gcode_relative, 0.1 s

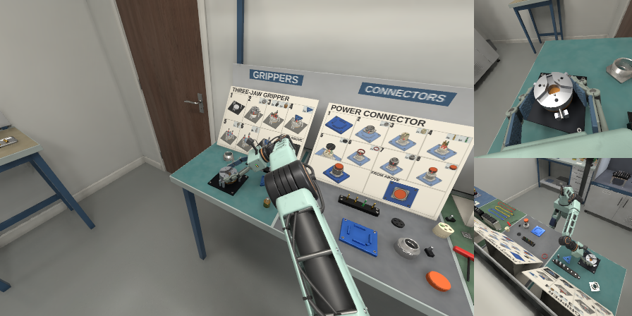R 531 536 56, -31 74 -60, 92 39 2, 83. Base. Camera -4 180 606, 70 41 -59, 51 -86 0

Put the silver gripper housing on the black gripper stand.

G91 G1 X0.0 Y0.0 Z0.0 A0.0 B0.0 C0.0 S100.3
